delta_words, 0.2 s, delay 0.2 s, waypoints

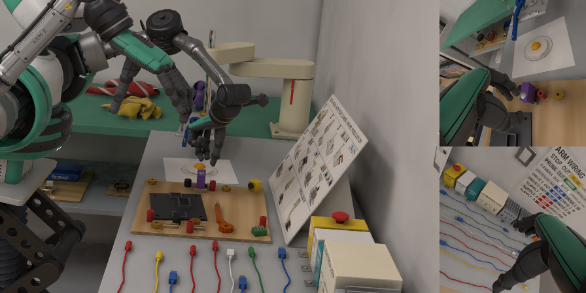R -92 324 1174, 0 100 0, 100 0 -7, 96, tips 15 -12 123, 21 106 124, 4 106 125, -13 107 122, -28 104 102. L 18 600 1763, -1 100 0, 55 1 -84, 26, tips 15 -26 125, 24 -67 126, 6 -67 126, -10 -40 66, -21 -39 60. Base. Camera 713, 2 31 95, 100 -8 0

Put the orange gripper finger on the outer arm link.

R right 0 L right 9 down 12 near 38 ccw 17 close 1t500500500i500500500m500500500r500500500l500500500 B500500500
